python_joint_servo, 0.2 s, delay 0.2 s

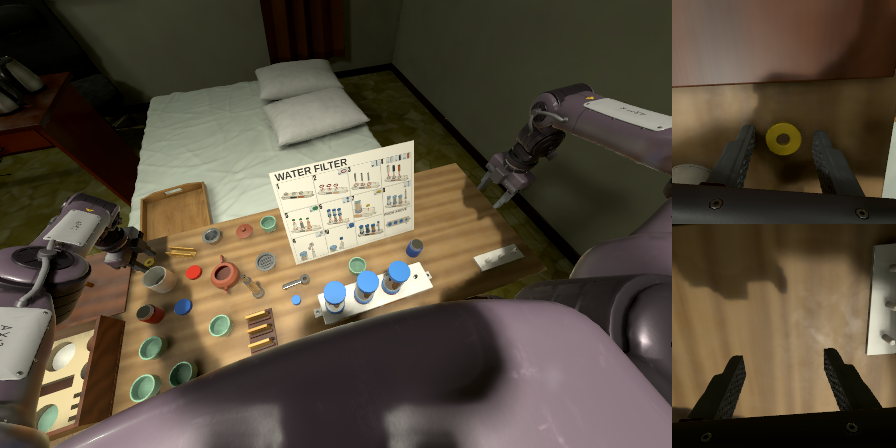R joints 106 78 -127 67 -72 11 -10, 413 -615 930, 0 0 -100, -100 0 0, 66. L joints 71 22 -138 14 -49 43 9, 597 450 792, 0 0 -100, 99 -14 0, 48. Torso joints 785. Base. Camera 122 -24 1483, 51 -17 -84, -31 -95 0
right.servo_j([1.855, 1.353, -2.213, 1.164, -1.251, 0.198, -0.180])
right.gripper.move(0.066)
left.servo_j([1.243, 0.391, -2.403, 0.251, -0.848, 0.754, 0.158])
left.gripper.move(0.048)
torso.move(0.785)
base.move(0.000, 0.000, 0.000)

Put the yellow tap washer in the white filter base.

right.servo_j([1.854, 1.351, -2.213, 1.163, -1.251, 0.198, -0.179])
left.servo_j([1.242, 0.390, -2.414, 0.248, -0.841, 0.763, 0.166])
left.gripper.move(0.026)
